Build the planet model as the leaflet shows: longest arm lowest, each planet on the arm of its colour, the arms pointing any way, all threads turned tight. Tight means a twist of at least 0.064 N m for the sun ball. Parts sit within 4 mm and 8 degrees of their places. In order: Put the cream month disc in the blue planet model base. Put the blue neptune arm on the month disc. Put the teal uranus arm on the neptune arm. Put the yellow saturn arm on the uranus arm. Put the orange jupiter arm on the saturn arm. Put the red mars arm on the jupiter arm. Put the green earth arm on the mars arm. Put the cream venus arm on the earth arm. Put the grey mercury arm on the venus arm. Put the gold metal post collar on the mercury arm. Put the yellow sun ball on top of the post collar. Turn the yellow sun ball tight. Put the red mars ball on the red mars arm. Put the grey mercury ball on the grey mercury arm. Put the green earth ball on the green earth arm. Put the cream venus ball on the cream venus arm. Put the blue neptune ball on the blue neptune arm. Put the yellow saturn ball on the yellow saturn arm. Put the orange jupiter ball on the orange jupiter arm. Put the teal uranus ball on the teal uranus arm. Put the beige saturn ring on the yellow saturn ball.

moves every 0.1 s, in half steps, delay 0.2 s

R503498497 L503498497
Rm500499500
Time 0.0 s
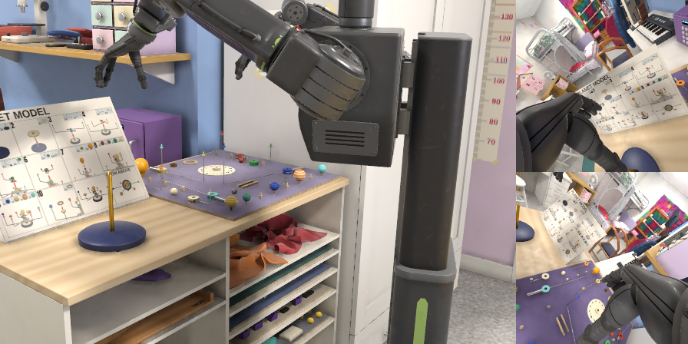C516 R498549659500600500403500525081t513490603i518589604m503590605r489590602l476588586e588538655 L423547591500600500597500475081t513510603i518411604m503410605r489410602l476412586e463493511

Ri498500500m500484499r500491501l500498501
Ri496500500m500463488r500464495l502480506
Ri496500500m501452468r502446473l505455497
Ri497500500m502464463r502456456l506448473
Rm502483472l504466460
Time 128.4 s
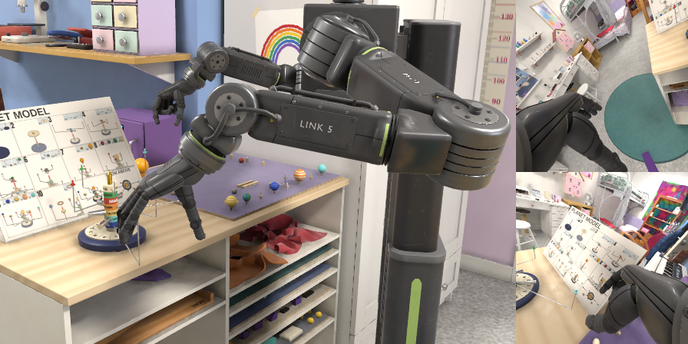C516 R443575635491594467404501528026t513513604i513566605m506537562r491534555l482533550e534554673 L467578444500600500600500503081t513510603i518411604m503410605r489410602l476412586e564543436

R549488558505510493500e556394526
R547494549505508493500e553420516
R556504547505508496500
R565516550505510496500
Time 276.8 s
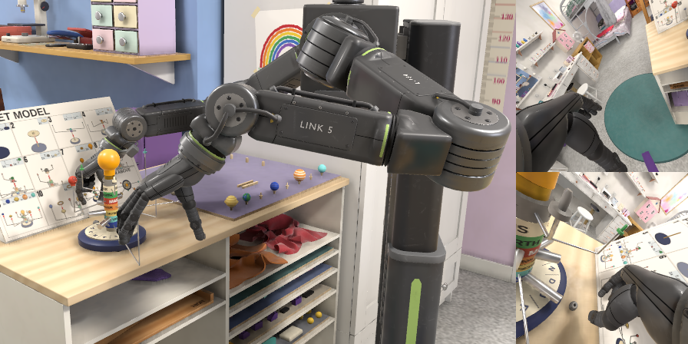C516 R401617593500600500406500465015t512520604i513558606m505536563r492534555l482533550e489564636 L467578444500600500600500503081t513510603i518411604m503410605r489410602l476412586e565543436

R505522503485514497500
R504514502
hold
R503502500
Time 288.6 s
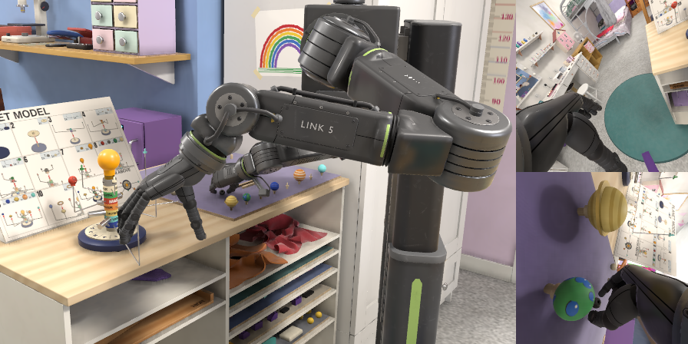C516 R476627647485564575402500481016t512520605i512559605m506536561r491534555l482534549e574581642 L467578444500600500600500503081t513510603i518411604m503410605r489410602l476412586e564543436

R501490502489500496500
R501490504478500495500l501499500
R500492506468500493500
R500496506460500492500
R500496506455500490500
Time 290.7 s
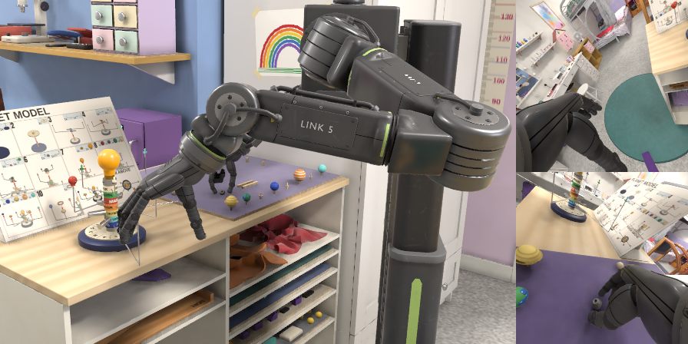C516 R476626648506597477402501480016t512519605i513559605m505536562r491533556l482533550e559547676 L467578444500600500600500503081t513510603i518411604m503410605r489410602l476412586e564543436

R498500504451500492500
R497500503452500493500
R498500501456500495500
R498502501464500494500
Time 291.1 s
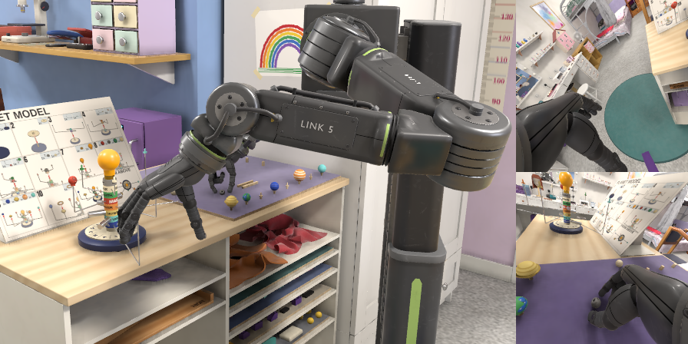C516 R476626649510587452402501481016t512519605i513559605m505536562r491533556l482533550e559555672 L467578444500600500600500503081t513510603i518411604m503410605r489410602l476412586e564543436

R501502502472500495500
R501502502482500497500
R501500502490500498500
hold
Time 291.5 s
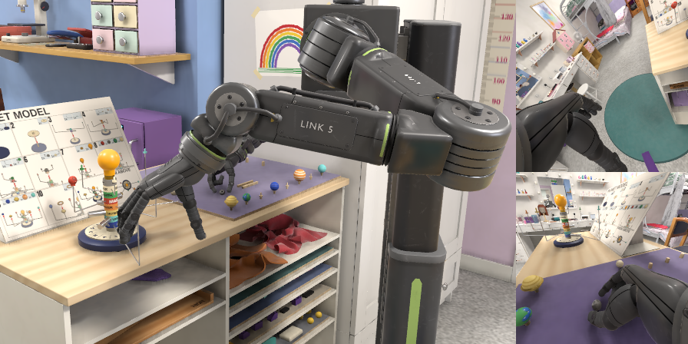C516 R475626649513574434402500481016t512519605i513559605m505536562r491533556l482533550e556562668 L467578444500600500600500503081t513510603i518411604m503410605r489410602l476412586e564543436

hold
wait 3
R500500497
hold
hold
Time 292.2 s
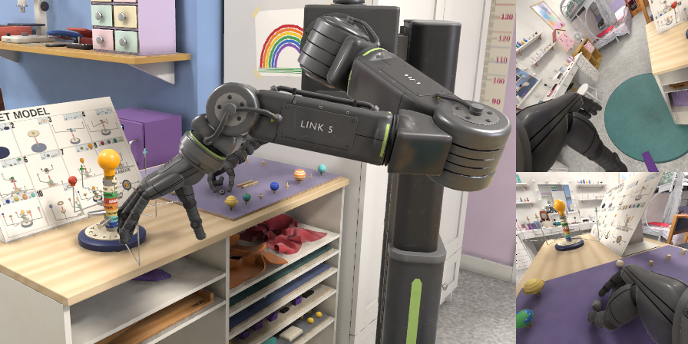C516 R475626649513571431402500481016t512519605i513559605m505536562r491533556l482533550e556564667 L467578444500600500600500503081t513510603i518411604m503410605r489410602l476412586e564543436

hold
R500500500
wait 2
R501502502497500500500t500501500i500499500
R501506502
R501508502494500500500
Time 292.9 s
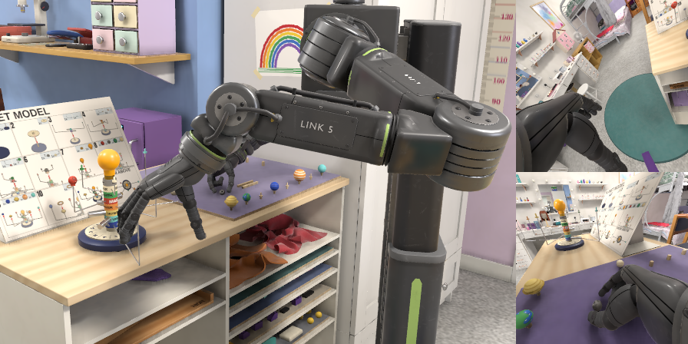C516 R475626649513571431402500481016t512519605i513559605m505536562r491533556l482533550e555564667 L467578444500600500600500503081t513510603i518411604m503410605r489410602l476412586e564543436

R501508502494500500500
R500506500
hold
R500502500
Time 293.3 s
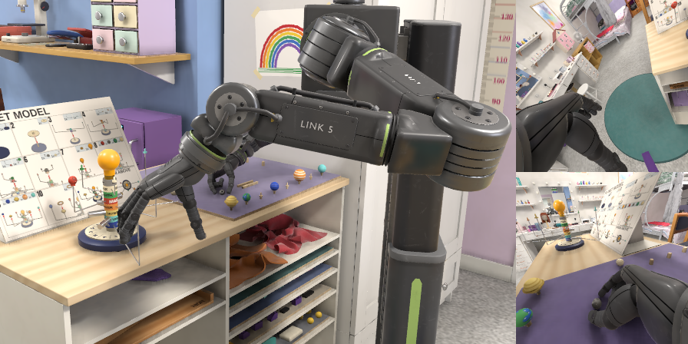C516 R475627649514569429402500481015t513520605i513559605m505536562r491533556l482533550e555565666 L467578444500600500600500503081t513510603i518411604m503410605r489410602l476412586e564543436

Rt499503500i500498500
Rt499505500i500496500
hold
Rt499506499i500495500
Rt499507499i500496500
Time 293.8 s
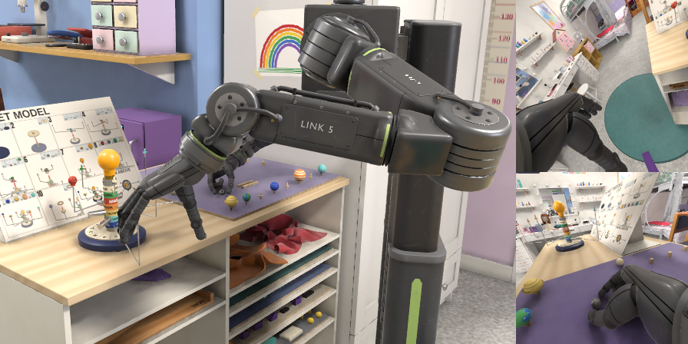C516 R475627649514568428402500481014t514520605i513558605m505536562r491533556l482533550e554566666 L467578444500600500600500503081t513510603i518411604m503410605r489410602l476412586e564543436

Rt499507499i500495500
Ri500495500
Rt499504500i500494500
Rt499501500i500497499
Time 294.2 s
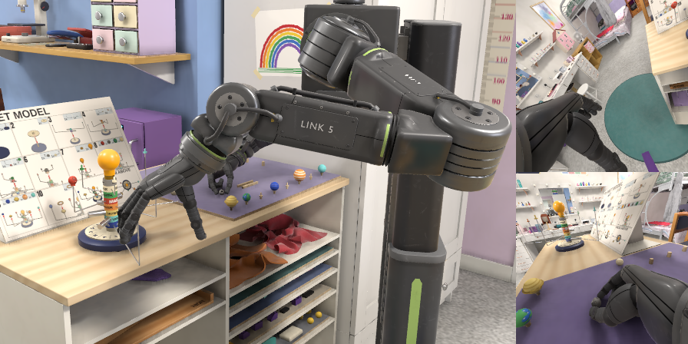C516 R475627649514568428402500481006t513527604i513553606m505536562r491533556l482533550e554566666 L467578444500600500600500503081t513510603i518411604m503410605r489410602l476412586e564543436

Rt500506498i501493497m500500499r500501498l500500499
Rt500507498i501492497m501500497r500500497l500500498
Rt500508498i501491498
Rm500500497r500500498l501500498
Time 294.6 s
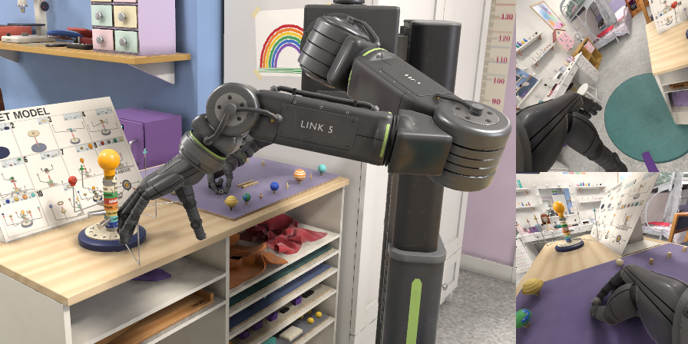C516 R475627649514568428402500481004t513527605i513552606m505536562r491533555l482533550e554566666 L467578444500600500600500503081t513510603i518411604m503410605r489410602l476412586e564543436

Rm500500497r500500498l501501498
hold
Rm500500497r500500498l500500498
hold
hold
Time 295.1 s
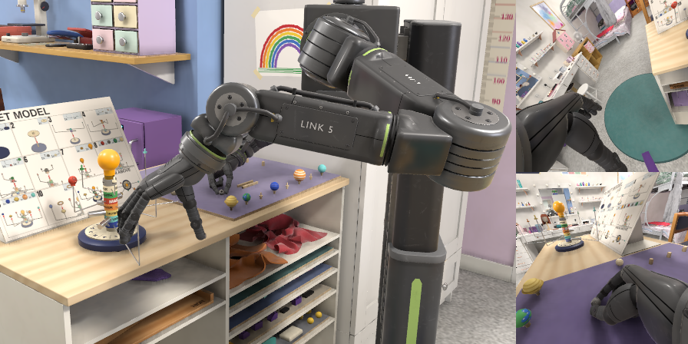C516 R475627649514568428402500481004t513528605i513551606m506537557r492534551l482533546e554566666 L467578444500600500600500503081t513510603i518411604m503410605r489410602l476412586e564543436

R502494499504500499500m500501498r500501498l500501499
R502488499511500501500
R500486497521500503500t500507498i501493498
R500488494532500507500t501506498i501495498m500500501r500501500e521456524
R502490493539500509500m500499502l500500501
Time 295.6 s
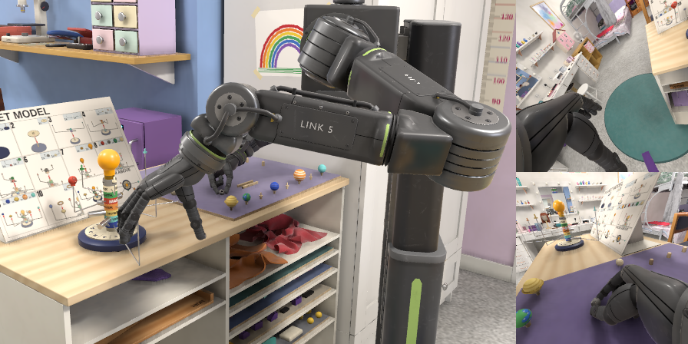C516 R475627649514570430402500481004t513527605i513551606m506538554r492534549l482534545e555565667 L467578444500600500600500503081t513510603i518411604m503410605r489410602l476412586e564543436

R504494492545500510500r500500501
R504494492547500510500
R502494490547500510500
R501494492547500510500
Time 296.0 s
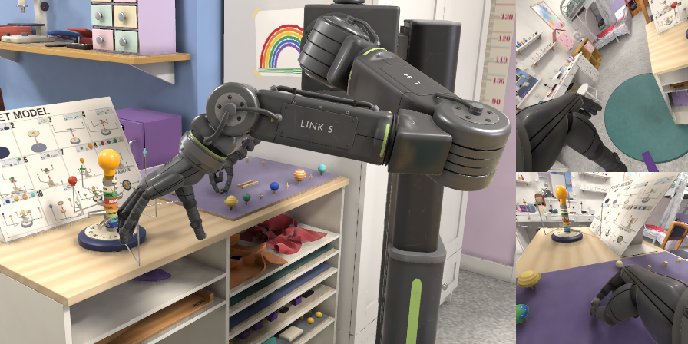C516 R475626649511583445402501481004t513527604i513551605m506537556r492535549l482534545e558557671 L467578444500600500600500503081t513510603i518411604m503410605r489410602l476412586e564543436

R502496490547498510500
R503494487547498510500
R503494487546498511500e513496500
R503494487547498513500m500500501
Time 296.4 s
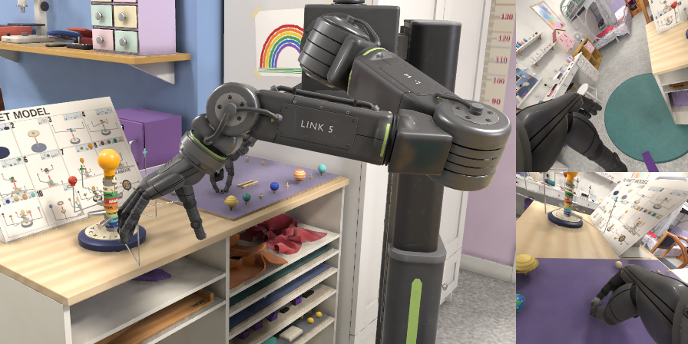C516 R475626649507595470402501482004t513528604i513551605m506537556r492534550l482534545e557545676 L467578444500600500600500503081t513510603i518411604m503410605r489410602l476412586e564543436

R501496492550500513500t500505499
R500498494550500513500
R500498497552502512500r500500501
R500500497550502510500
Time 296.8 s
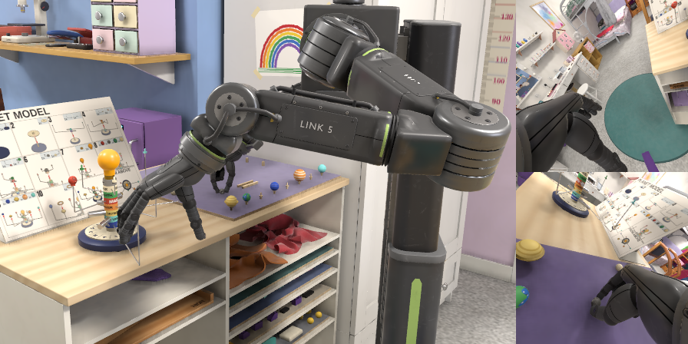C516 R476625647502600496402501480004t513528604i513551605m506537557r492534550l482534545e561548675 L467578444500600500600500504081t513510603i518411604m503410605r489410602l476412586e564543436

R499498496550502510500t501507498
R500498494550500510500i501494499r500501500
R502500493550500510500t501508497i501493498m500500499r500501499
R502502493550500510500t501508498i501492498m500500498r500501498l500500499
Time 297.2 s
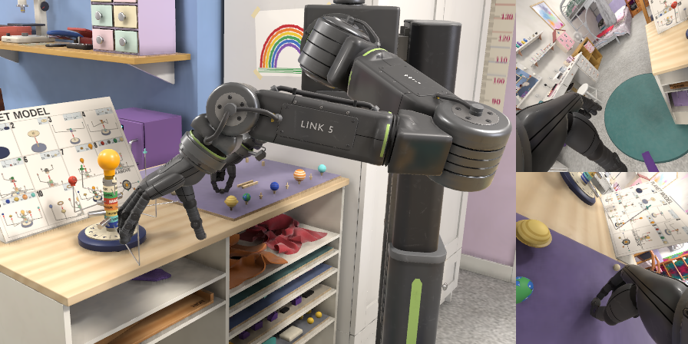C516 R475625647496597524402500481004t513527605i513551605m506537557r492534551l482534545e566559667 L467578444500600500600500503081t513510603i518411604m503410605r489410602l476412586e564543436

R501502492550500510500
R501502492550500510500m500501498
R501502492549500511500
R502504493547500510500
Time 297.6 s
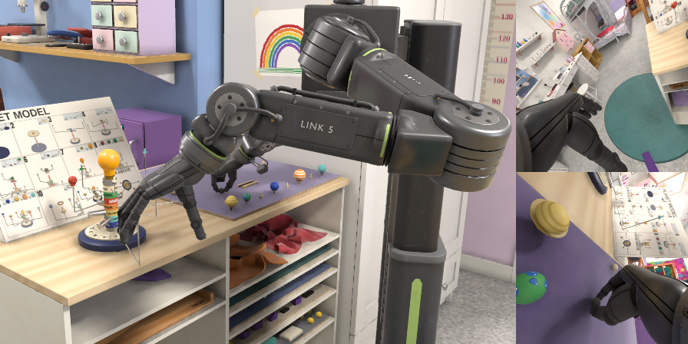C516 R476625647491586550402501481004t513528604i513551606m506537555r492535549l482534545e569569659 L467578444500600500600500503081t513510603i518411604m503410605r489410602l476412586e564543436

R502504496542500509500t501507498i501493498
R502506496535500507500t501506498i501494498
R500508497526500507500t501505499i501495499m500499501
R500512497519500505500m500499502r500499501l501500501
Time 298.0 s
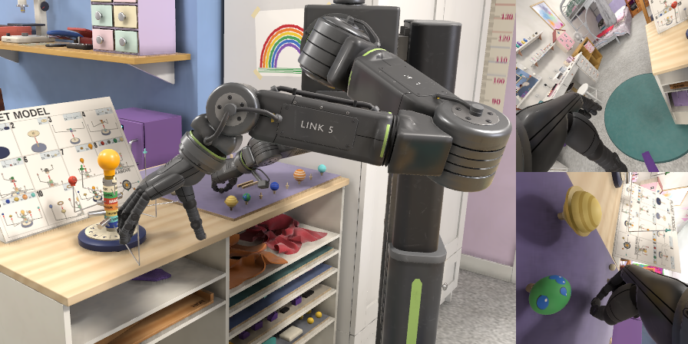C516 R476625647487570571402500481004t513528605i513551606m506538554r492535549l482534545e571577650 L467578444500600500600500503081t513510603i518411604m503410605r489410602l476412586e564543436

R502512499513500503500
R502510499m500500502
hold
hold
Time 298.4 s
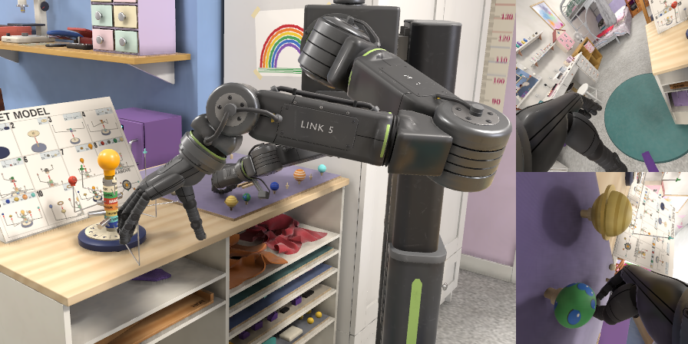C516 R475626646485559579402500481004t514528605i513551606m506537556r492535550l482534545e571580645 L467578444500600500600500503081t513510603i518411604m503410605r489410602l476412586e564543436

hold
R500502503
Rt501506498i500494498
Rt500503499i500497499
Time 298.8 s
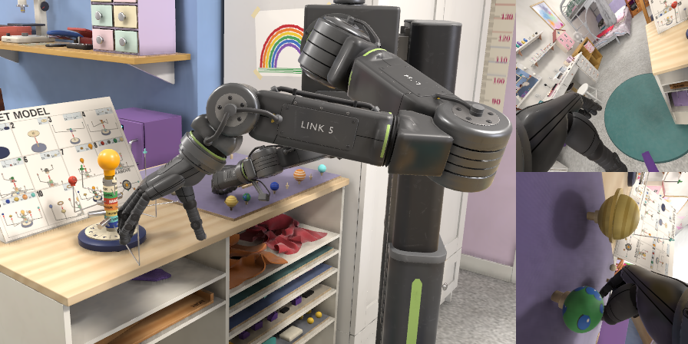C516 R476627646485559580402500481004t513528605i513552606m506537557r492535550l482534545e571580645 L467578444500600500600500503081t513510603i518411604m503410605r489410602l476412586e564543436

Rt501500500i501500500
Rt500499500i500501500
Rt500498500i500502500
Rt500497500
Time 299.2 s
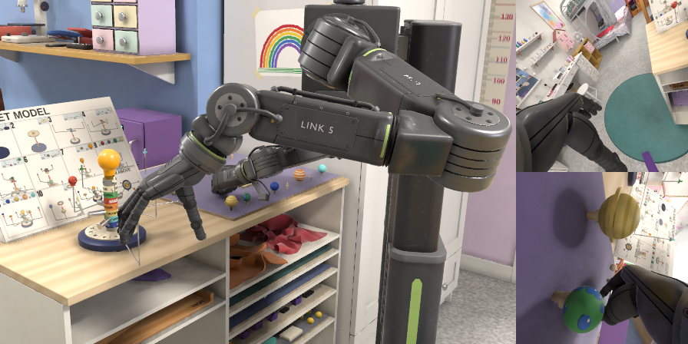C516 R476627646485559580402500481005t513527605i513552606m506537557r492535550l482534545e571580645 L467578444500600500600500503081t513510603i518411604m503410605r489410602l476412586e564543436

Rt500497500i500503500
Ri500503500m500500501r500500501l500500501
Ri500501500m500499503r500499502
Rr500499504l500500502
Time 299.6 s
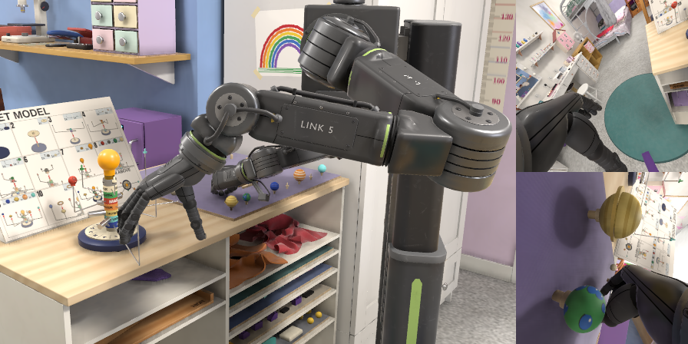C516 R476627646485559580402500481009t513525605i513554606m506537557r492535550l482534545e571580645 L467578444500600500600500503081t513510603i518411604m503410605r489410602l476412586e564543436

Ri500499499m500499503l500500502
Rt500497500i500502499r500500503
Rl500500501
Rm499501501l500500501
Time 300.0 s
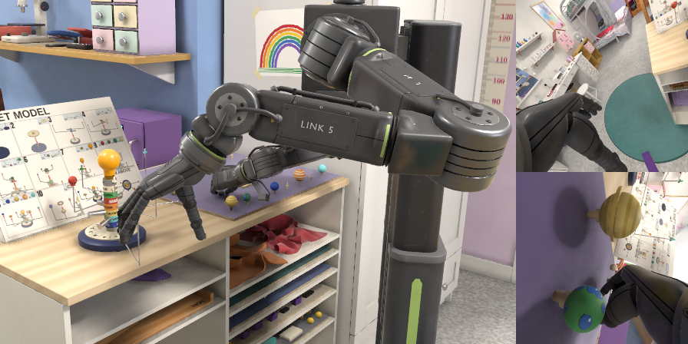C516 R476627646485559580402500481010t513524605i513555606m506536561r492533554l482534548e571580645 L467578444500600500600500503081t513510603i518411604m503410605r489410602l476412586e564543436

hold
Rt500498500i499502500m500501501l500499502
hold
R501494502
R501486502496500498500
R500480503490504501500
R500480503483508504500
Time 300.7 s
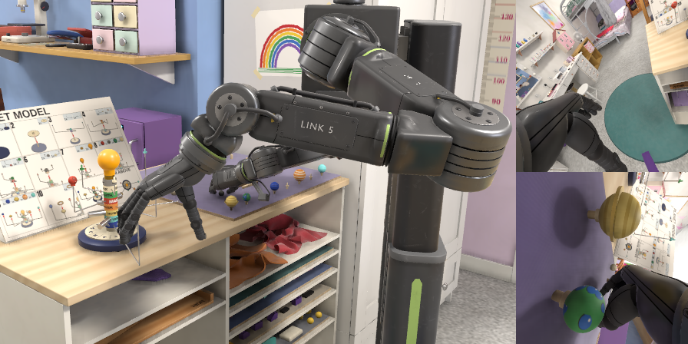C516 R476627646485559579402500481016t513519605i512559605m506537562r492534555l482533550e571580645 L467578444500600500600500503081t513510603i518411604m503410605r489410602l476412586e564543436

R501484504476516509500
R501488504472522513500e506500492
R501490504469526516500
R501492504469528516500
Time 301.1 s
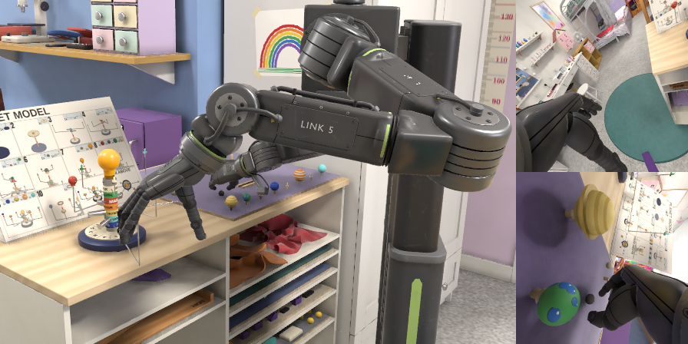C516 R476624647487565575401497485016t513519605i512560605m506537562r492534555l482533550e572579646 L467578444500600500600500503081t513510603i518411604m503410605r489410602l476412586e564543436

R502494506467528517500
R502494506467528517500
R502492506466528518500
R500492506467528517500
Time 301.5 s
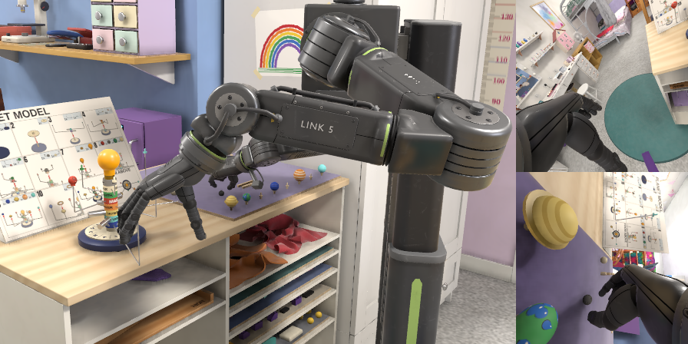C516 R476623647491576564401487502016t513519605i512560605m506537562r492534555l482533550e573580643 L467578444500600500600500503081t513510603i518411604m503410605r489410602l476412586e564543436

R502492506466528516500
R502494506466528516500
R502494506466530518500
R502494506466530518500
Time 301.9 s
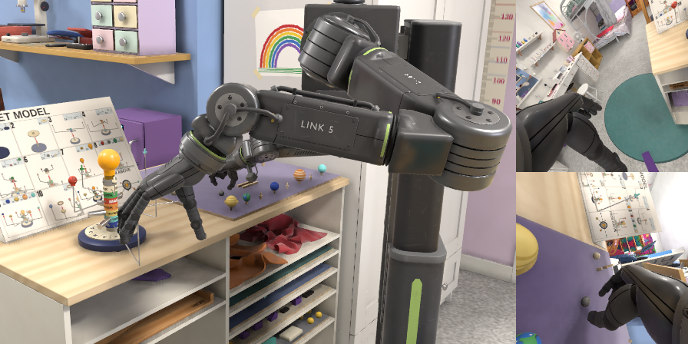C516 R476622647492586550404480520016t513519605i512560605m506537562r492534555l482533550e575581640 L467578444500600500600500503081t513510603i518411604m503410605r489410602l476412586e564543436

R502494506467530517500
R504494507467528517500
R504494507467528517500e506506479
R504494507467528517500
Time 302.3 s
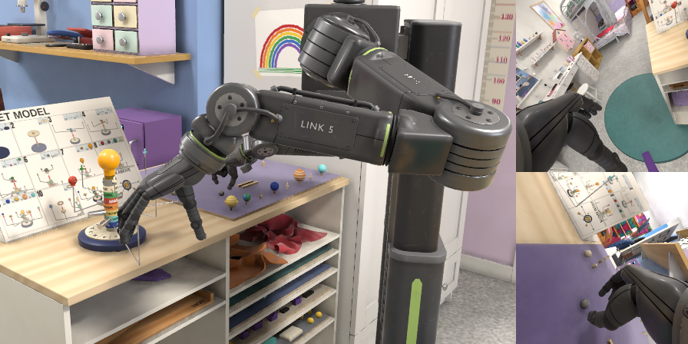C516 R476621647490594534412476540016t513519605i512560605m506537562r492534555l482533550e576583635 L467578444500600500600500503081t513510603i518411604m503410605r489410602l476412586e564543436

R504496507466528516500
R505496506466528516500
R505496506466528516500
R505496506467528517500
